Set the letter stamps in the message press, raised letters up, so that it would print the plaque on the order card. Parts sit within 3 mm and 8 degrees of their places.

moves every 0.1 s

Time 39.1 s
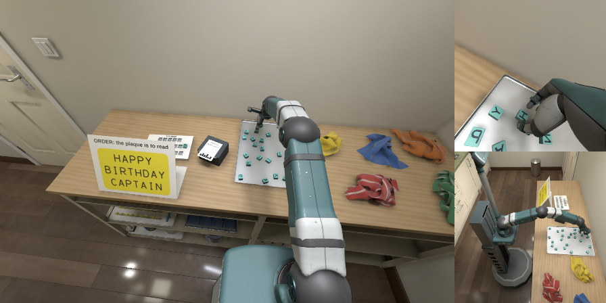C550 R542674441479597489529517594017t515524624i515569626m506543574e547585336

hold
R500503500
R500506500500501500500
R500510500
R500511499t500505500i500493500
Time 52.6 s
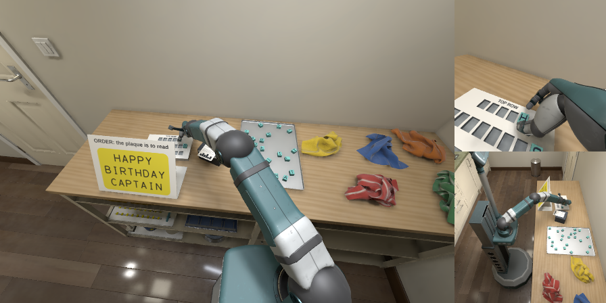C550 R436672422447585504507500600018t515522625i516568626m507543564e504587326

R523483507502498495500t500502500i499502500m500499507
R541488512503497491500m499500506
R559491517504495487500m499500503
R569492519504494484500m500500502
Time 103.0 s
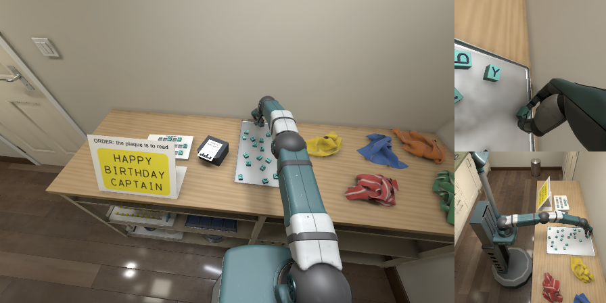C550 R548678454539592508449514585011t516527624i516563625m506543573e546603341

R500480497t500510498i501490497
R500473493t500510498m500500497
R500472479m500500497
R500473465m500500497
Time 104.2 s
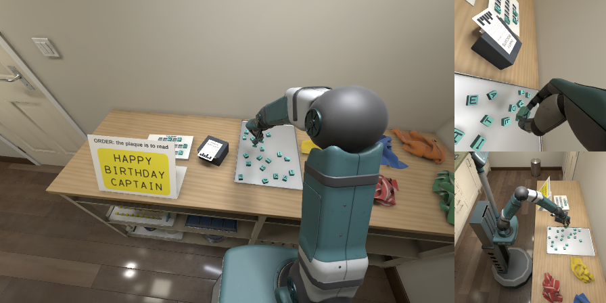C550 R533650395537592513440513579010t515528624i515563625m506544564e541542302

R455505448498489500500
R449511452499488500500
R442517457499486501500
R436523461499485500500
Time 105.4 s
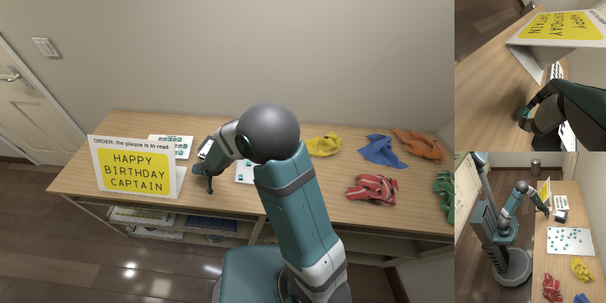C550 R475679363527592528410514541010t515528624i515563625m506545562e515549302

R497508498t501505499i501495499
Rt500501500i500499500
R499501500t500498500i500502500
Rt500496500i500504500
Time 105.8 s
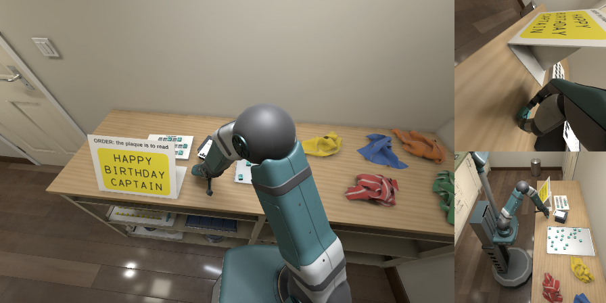C550 R475680363527592528410514541013t515527624i515565625m506545562e514551303

Rt500496500
Ri500503500m500500501
Rt500499500i500502500m500499505
Ri500502500m500498507
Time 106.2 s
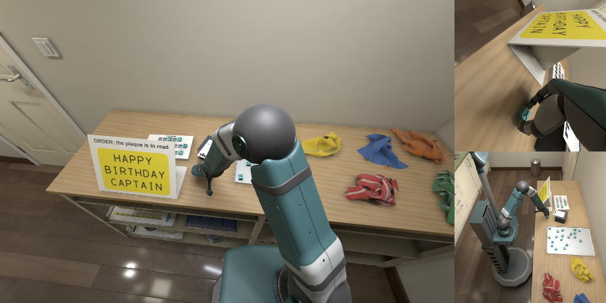C550 R475680363527592528410514541017t515524624i515568625m506544565e514551303

Rm500498508
Rm500498504
Rm500500502
Rm500500502
hold
R500498500t501499500i500502500
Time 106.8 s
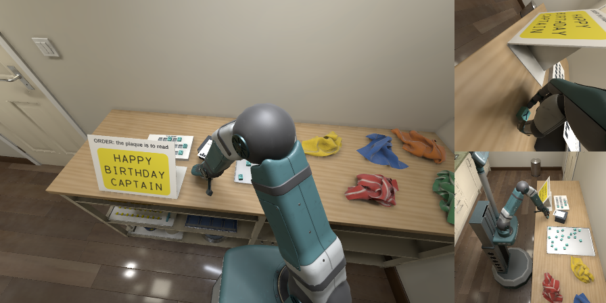C550 R475680363527592528410514541017t515524624i515570625m506542572e514551303

R500493500m500501501
R501487500t500499500i500501500m500501501
R503481499500501500500t500499500m500501501
R513480498498505501500m500501501
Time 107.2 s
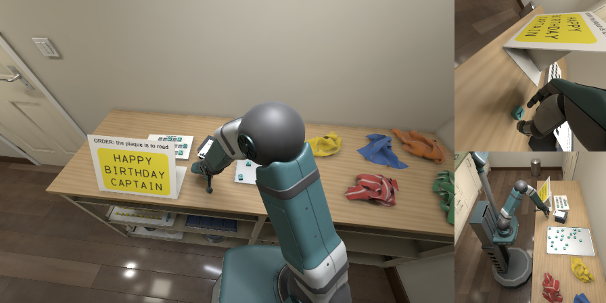C550 R476674363527592528410513542019t515523624i515571625m506543573e516548300

R530483497497511502500m500501501
R549487496495518504500
R565488495494524505500
R575487495494529506500
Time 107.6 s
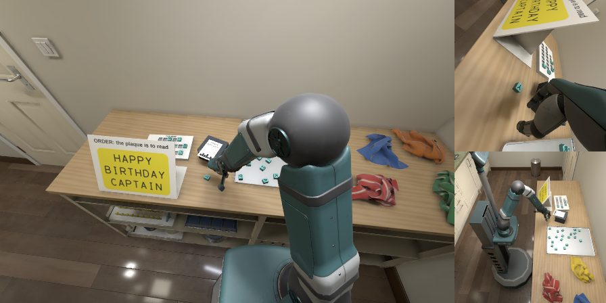C550 R497669360527595513425512565020t515522624i515571625m506543574e526541295

R581486494494532506500
R583486494494534507500
R584486493495535507500
R584486493496536507500
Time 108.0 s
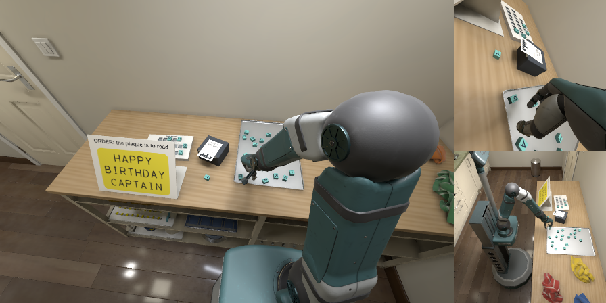C550 R528663356518598495462512592020t515522624i515571625m506543574e540535286

R585486493496537507500
R586487493496537507500
R587487492497538507500
R586487491498537507500
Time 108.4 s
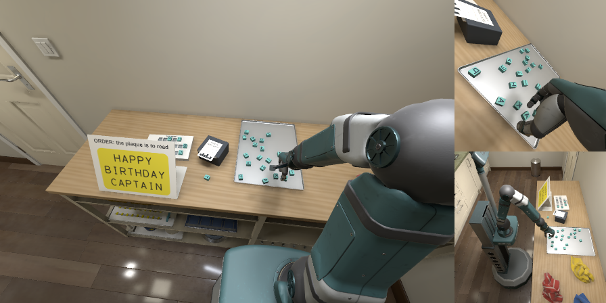C550 R560658353500599485513515598020t515522624i515571625m506543574e549533279

R580487490499534506500
R566490491500527504500
R545493493500518502500
R526497495500509501500
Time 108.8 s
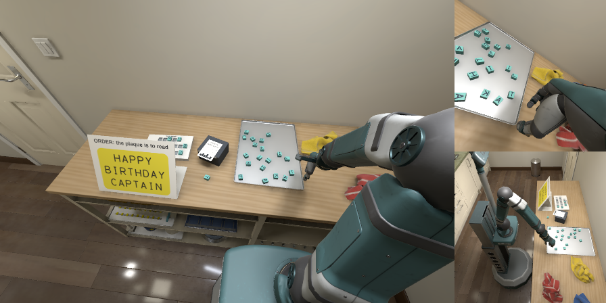C550 R580654350489598486544517588020t515522624i515571625m506543574e554532276

hold
hold
hold
hold
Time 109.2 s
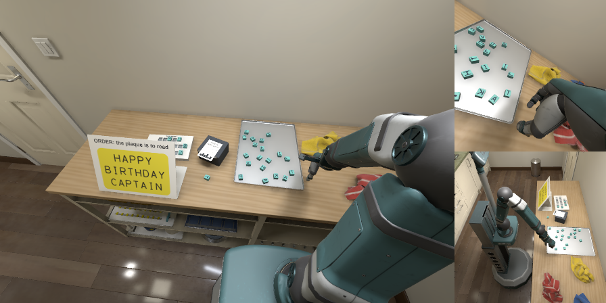C550 R582654350489598486545517588020t515522624i515571625m506543574e554532276

hold
hold
R501500500
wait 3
B500500499
B500500495
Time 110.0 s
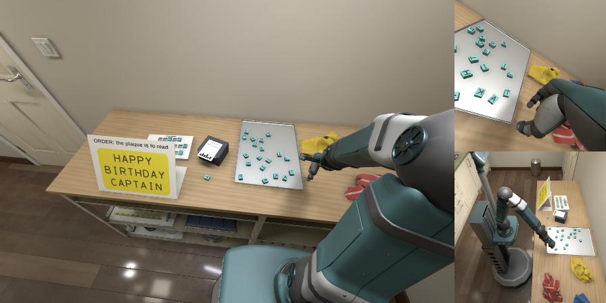C550 R583654350489598486545517588020t515522624i515571625m506543574e554532276

B500500488
B499500480
R501500500 B499500472
B499500465
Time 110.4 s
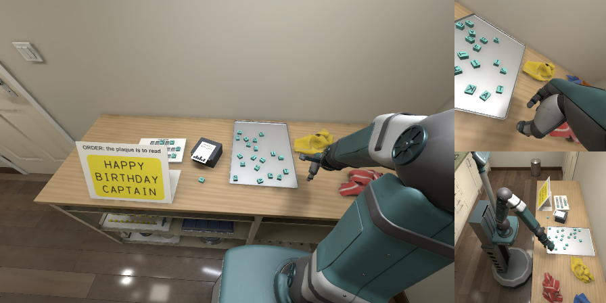C550 R583654350489598486545517588020t515522624i515571625m506543574e554532276

B498500459
B498500453
B498500448
R501500500 B498500442
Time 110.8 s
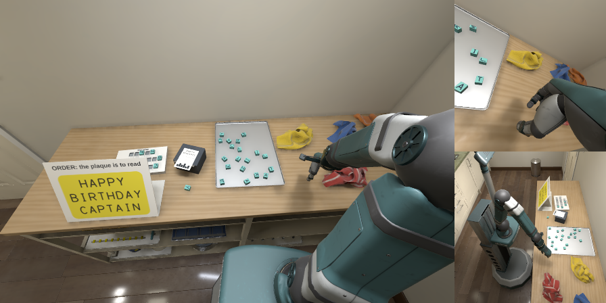C550 R583654350489598486545517588020t515522624i515571625m506543574e554532276

B497500437
B497500431
B497500427
B497500424
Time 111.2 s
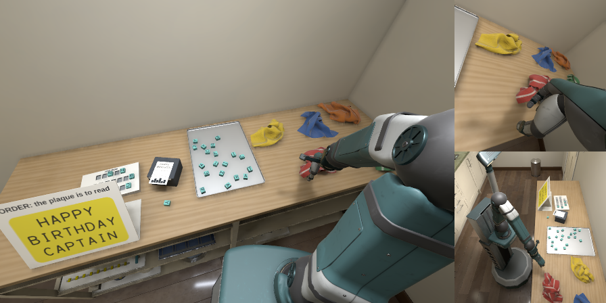C550 R583654350489598486545517588020t515522624i515571625m506543574e554532276

B497500420
R501500499500501500500 B497500417
B497500414
R500500500500500500500 B497500413
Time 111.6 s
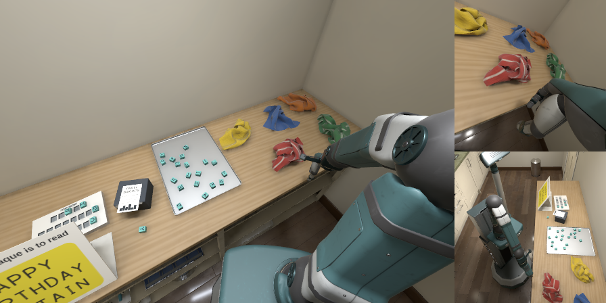C550 R583654350489598486546517587020t515522624i515571625m506543574e554532276

R500500500 B497500411
B496500411
B496500411
B496500412
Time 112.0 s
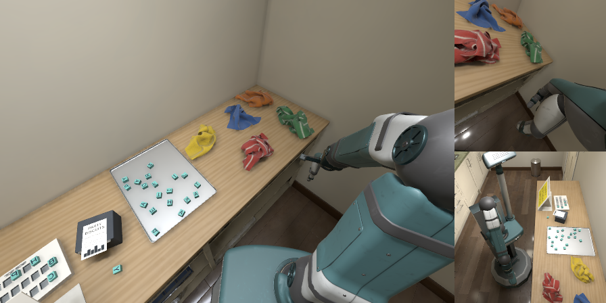C550 R583654350489598486546517587020t515522624i515571625m506543574e554532277

B497500413
B497500415
B497500416
B497500420
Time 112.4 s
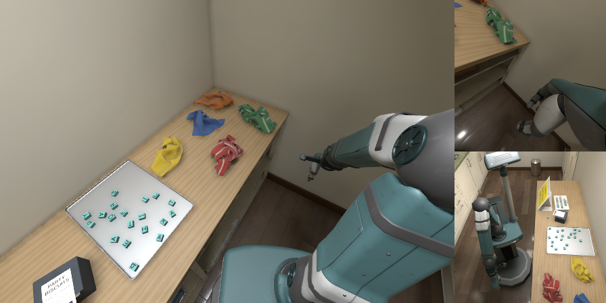C550 R583654350489598486546517587020t515522624i515571625m506543574e554532277

B497500423
B497500427
B497500432
B497500438
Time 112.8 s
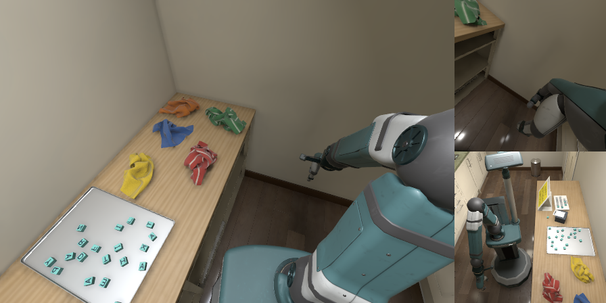C550 R583654350489598486546517587020t515522624i515571625m506543574e554532276

B497500443
B498500448
R500500500 B498500454
B499500461
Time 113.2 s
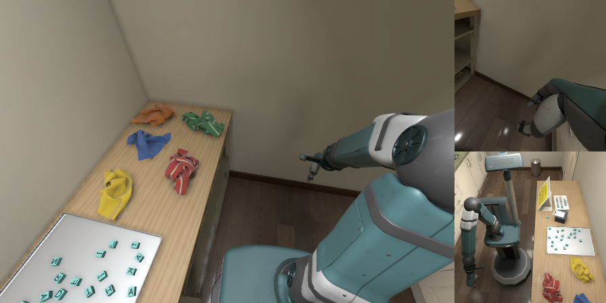C550 R583654350489598486546517587020t515522624i515571625m506543574e554532276

B499500467
B499500475
R499500500 B499500482
B499500489
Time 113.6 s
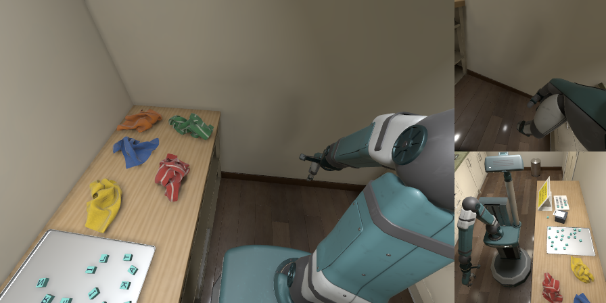C550 R583654350489598486545517587020t515522624i515571625m506543574e554532276

hold
B494500499
B486500500
R500499499 B475500500
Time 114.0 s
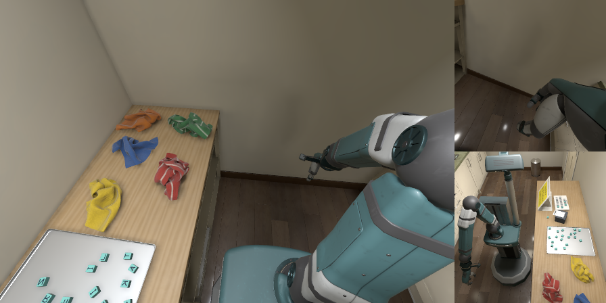C550 R583654350489598486545517587020t515522624i515571625m506543574e555532277

B465500500
B456500499
B449500499
B442500499
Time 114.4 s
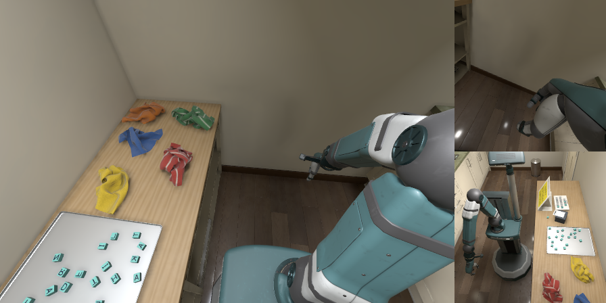C550 R583654350489598486545517587020t515522624i515571625m506543574e555532279

B437500500
B431500500
B429500500
B428500500
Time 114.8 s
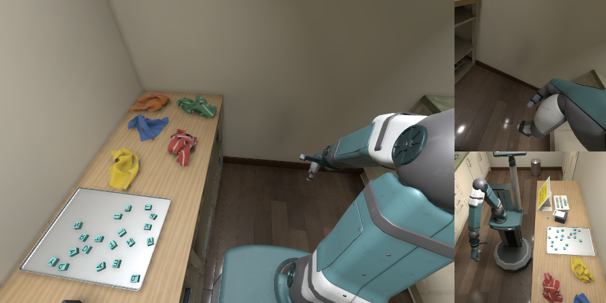C550 R583654350489598486545517587020t515522624i515571625m506543574e555532280

B428500500
B430500500
B433500500
B438500500
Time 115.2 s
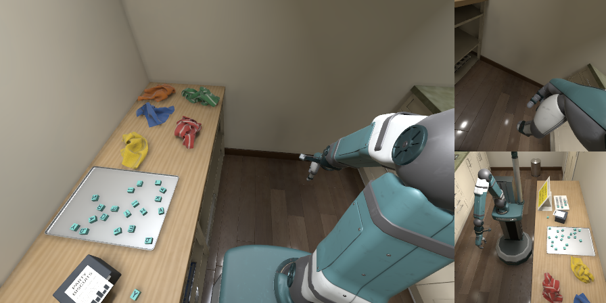C550 R583654350489598486545517587020t515522624i515571625m506543574e555532280

B443500500
B450500500
B459500500
B469500500
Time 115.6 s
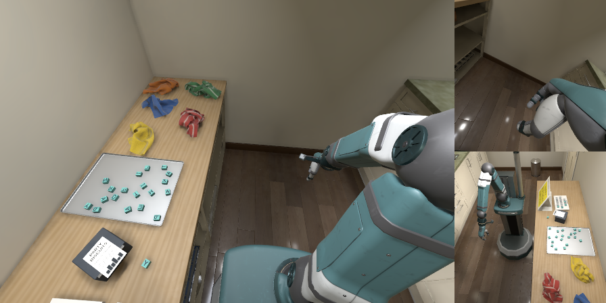C550 R583654350489598487545517587020t515522624i515571625m506543574e555532278

B478500500
B488500501
B496500502
B500500507
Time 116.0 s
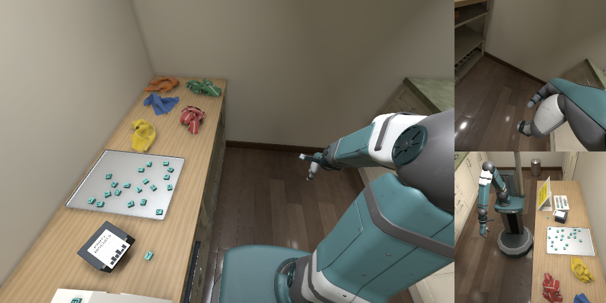C550 R583654350489598486545517587020t515522624i515571625m506543574e555532276

B501500514
B501500522
B501500529
B501500535
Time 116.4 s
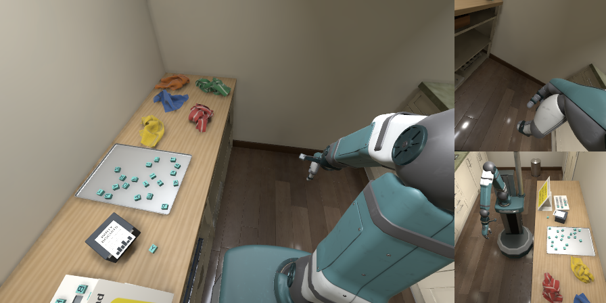C550 R583654350489598486545517587020t515522624i515571625m506543574e555532276

R499500500 B502500541
B502500547
B502500554
B502500560
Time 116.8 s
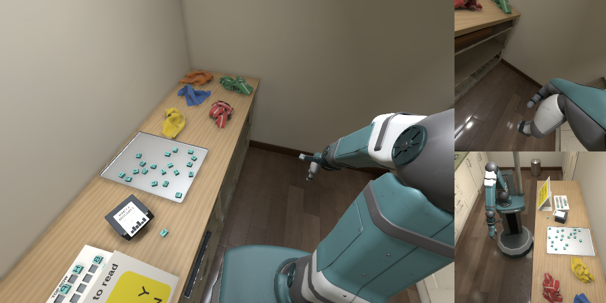C550 R582654350489598486545517587020t515522624i515571625m506543574e555532276

R500500500500499500500 B502500564
B502500569
R499500500 B503500574
B503500577
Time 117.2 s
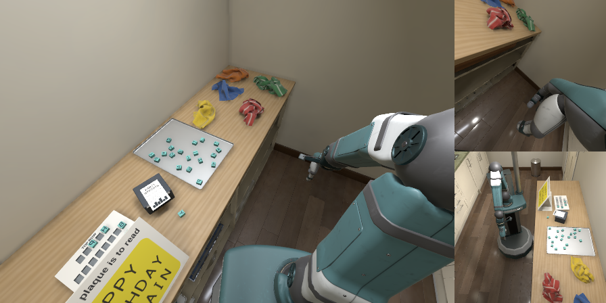C550 R582654350489598486545517588020t515522624i515571625m506543574e555532276

B503500580
B503500583
B503500586
B503500587
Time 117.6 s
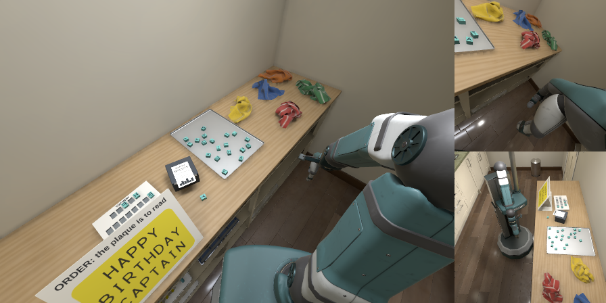C550 R582654350489598486545517588020t515522624i515571625m506543574e555532275

B503500589
B503500589
B503500590
B503500588
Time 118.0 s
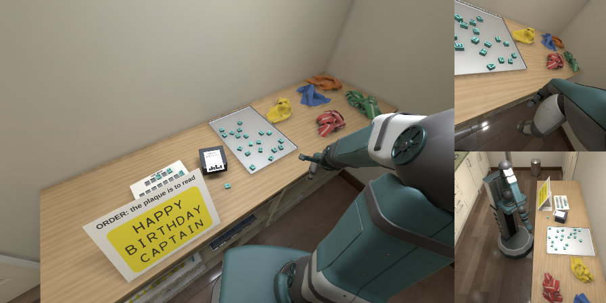C550 R582654350489598486545517588020t515522624i515571625m506543574e556532276

B503500588
B503500585
B503500582
B503500579
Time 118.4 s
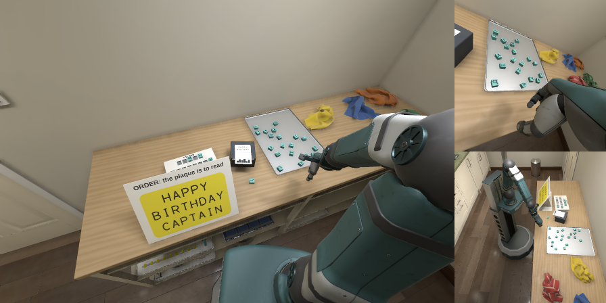C550 R582654350489598486545517588020t515522624i515571625m506543574e555532276

B503500577
B503500572
B502500567
B502500562
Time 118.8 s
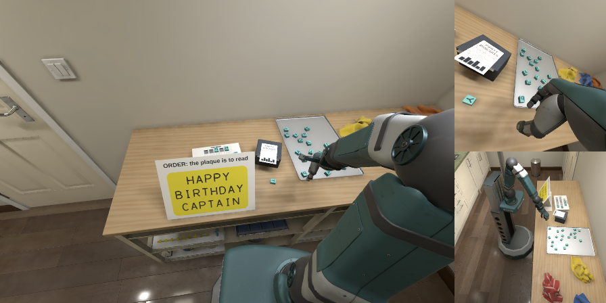C550 R582654350489598486545517588020t515522624i515571625m506543574e555532276

B502500557
B502500550
B502500544
R501500500 B502500537
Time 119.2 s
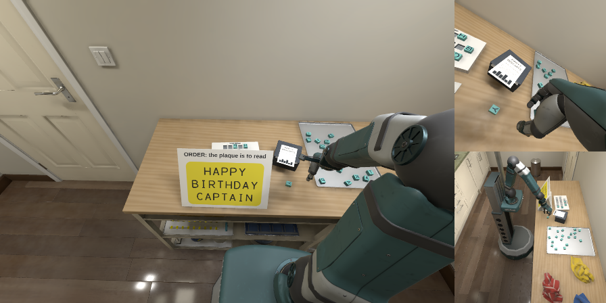C550 R582654350489598486545517588020t515522624i515571625m506543574e555532276

B501500531
B501500524
B501500517
R501500500500501500500 B500500510
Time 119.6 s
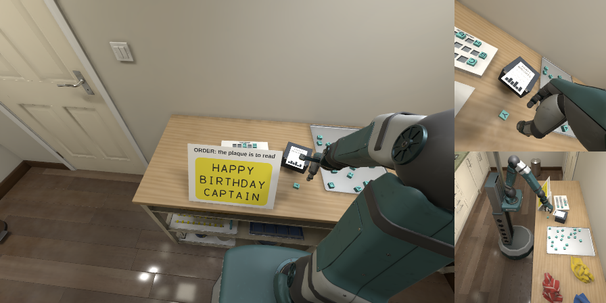C550 R583654350489598486545517588020t515522624i515571625m506543574e555532276

R501500500
R500499499500500500500
hold
hold
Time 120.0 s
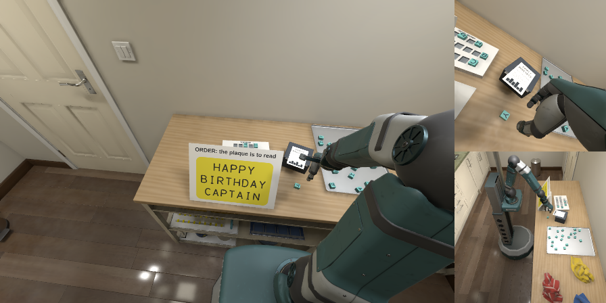C550 R583654350489598486545517588020t515522624i515571625m506543574e554532276

hold
R499508500t500502500i500498500
R496518502500499500500t500504499i500496499
R493536504500497500500t500500501i500499500
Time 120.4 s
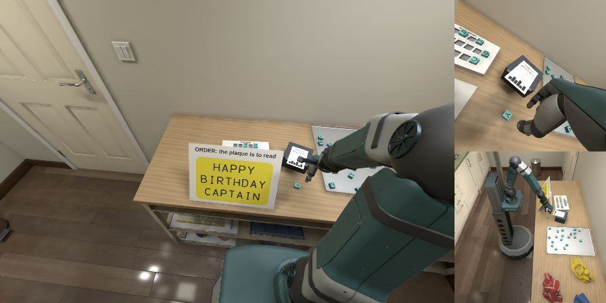C550 R582659351489598486544517588017t515525624i516569625m506543574e556533279

R491549505500497500500t500503499i500496499
R492544504500497500500t500498500i500501500
R494528502t500501500i499500500
R496512500t500499501
